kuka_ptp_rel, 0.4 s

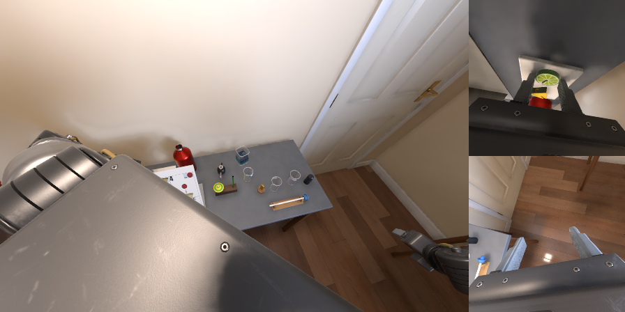R joints 52 67 -74 121 -64 -52 -31, 475 -431 227, 51 -18 -84, -33 -94 0, 81. L joints -2 71 -71 49 8 47 46, 226 672 26, 39 -40 -83, 72 70 0, 43. Torso joints 912. Base. Head 32 54. Camera 112 38 817, 50 30 -81, 52 -85 0

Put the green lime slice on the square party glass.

R: PTP_REL {A1 -0.05, A2 0.01, A3 0.02, A4 -0.18, A5 0.23, A6 0.11, A7 -0.28}
L: PTP_REL {A1 6.29, A2 11.58, A3 -3.57, A4 19.07, A5 -8.91, A6 -9.66, A7 -7.51}
L: GRIP(42.0)
